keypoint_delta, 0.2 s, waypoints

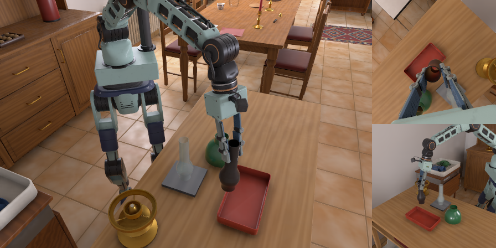R 118 517 542, 15 97 -21, -82 0 -58, 35. Camera 1560, -1 61 79, 100 2 0

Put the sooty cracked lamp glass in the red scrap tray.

R537528511493500496518500506
